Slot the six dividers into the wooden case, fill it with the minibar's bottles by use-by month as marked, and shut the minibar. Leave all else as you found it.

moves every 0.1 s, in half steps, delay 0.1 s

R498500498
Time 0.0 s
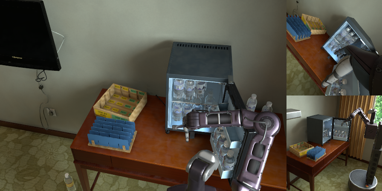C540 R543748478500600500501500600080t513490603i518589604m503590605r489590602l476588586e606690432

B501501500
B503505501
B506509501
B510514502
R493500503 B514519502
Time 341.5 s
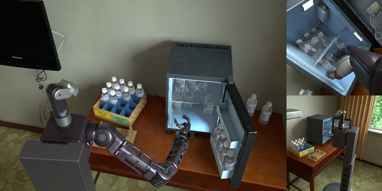C540 R546797546461498592592500539041t512512605i520566605m505566605r492534555l482533550e511780442

hold
R498500502
R499502504
hold
R497500504
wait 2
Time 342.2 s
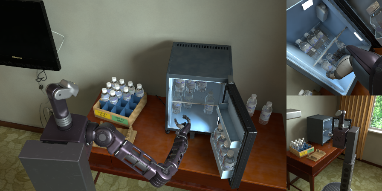C540 R546797547461498592592500539041t512512605i520566605m505566605r492534555l482533550e511780442

hold
R502498527
R503498553
R506500574
R506500582
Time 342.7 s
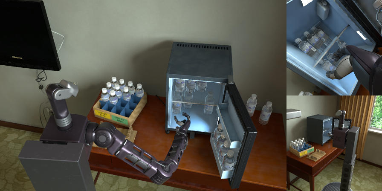C540 R547797556461498592592500539041t512512605i520566605m505566605r492534555l482533550e513782450

R506498584500502500500
R506500586
R506502586
R506500586500500500500
R506500584
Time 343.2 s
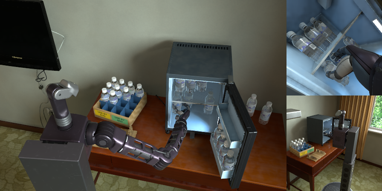C540 R549798580461497592592500539041t512512605i520566605m505566605r492534555l482533550e514783472

R504498582500502500500
R500498575
R495498564
R489498551
R485498540
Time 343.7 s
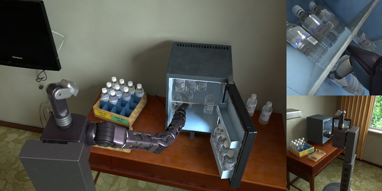C540 R549797596462497592593500538041t512512605i520566605m505566605r492534555l482533550e511781492

R488498522
R495498507
hold
hold
hold
hold
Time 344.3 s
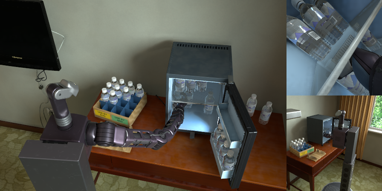C540 R548797599462497593593500538041t512512605i520566605m505566605r492534555l482533550e510781496

R496498497
R497498495
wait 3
R498498500t500505500i500495500m500496500
R498500502
Rt500505500i500495500m500496500
